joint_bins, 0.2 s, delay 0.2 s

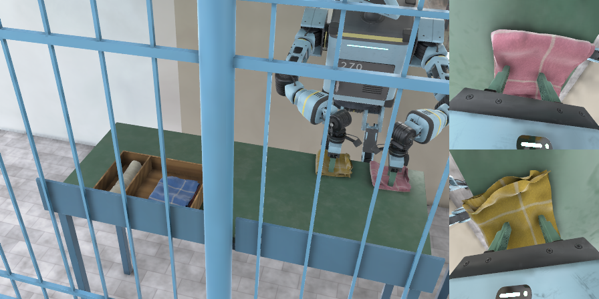R joints 93 14 -86 70 74 -84 -34, 557 -67 15, 1 0 -100, 100 0 1, 58. L joints 86 22 -70 69 66 -90 -47, 584 162 15, 0 0 -100, -100 0 0, 58. Torso joints 457. Base. Camera 2156 -70 1170, -79 -22 -58, -27 96 0

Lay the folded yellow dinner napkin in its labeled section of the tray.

128 129 128 131 128 128 130 135 126 131 128 136 128 127 132 134 128 128 128 128
